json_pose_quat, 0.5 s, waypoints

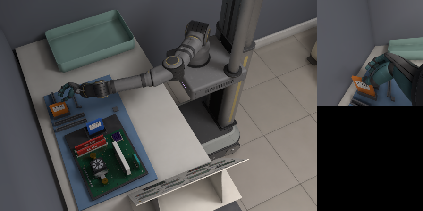R 733 13 140, 82 -2 -57, -2 -100 0, 20, tips 12 23 105, 20 56 106, 5 55 105. Base. Camera 723 1065 1398, -23 -54 -81, -91 42 -2
{"arm": {"position": [0.733, 0.013, 0.140], "rotation": [0.006, 0.885, -0.010, 0.466], "gripper": 0.020, "thumb": [0.012, 0.023, 0.105], "index": [0.020, 0.056, 0.106], "middle": [0.005, 0.055, 0.105]}, "base": [0.000, 0.000, 0.000]}

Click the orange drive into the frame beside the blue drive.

{"arm": {"position": [0.753, 0.013, 0.102], "rotation": [0.007, 0.883, -0.010, 0.470], "thumb": [0.013, 0.022, 0.104]}}
